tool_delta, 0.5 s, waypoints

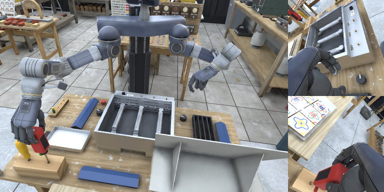R -359 515 427, -3 100 2, -10 2 -99, 36, tips 15 21 124, 20 72 126, 3 72 125, -13 72 121, -28 68 109. L 302 538 781, 0 100 0, 98 0 20, 35, tips 15 -22 124, 24 -72 125, 6 -72 125, -10 -40 66, -21 -39 59. Base. Camera 761, 2 61 79, 100 -4 0

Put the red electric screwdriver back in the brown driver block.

R502501539501500498486t501537487i500478494m501488496r500496499l500502500 L500500500499500500499t500499500i500501500m500500500r500499499l500500499 B500500500
